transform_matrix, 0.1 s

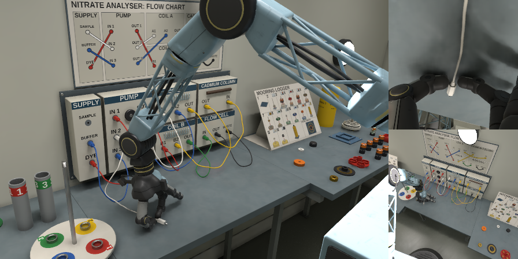R 698 197 5, -13 -12 -98, 41 -91 5, 15, tips 0 -20 157, 30 125 157, 0 18 160, -30 125 157. Base. Camera 13 701 652, 67 -65 -37, -68 -73 3
matrix: 0.901 0.412 -0.133 0.698 0.399 -0.910 -0.115 0.197 -0.169 0.051 -0.984 0.005; gripper: 0.015; thumb: 0.000 -0.020 0.157; index: 0.030 0.125 0.157; middle: 0.000 0.018 0.160; ring: -0.030 0.125 0.157
base: 0.000 0.000 0.000

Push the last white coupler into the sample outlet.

matrix: 0.902 0.412 -0.133 0.698 0.398 -0.910 -0.116 0.197 -0.169 0.052 -0.984 0.004; gripper: 0.006; thumb: 0.000 -0.017 0.157; index: 0.030 0.124 0.157; middle: 0.000 0.014 0.160
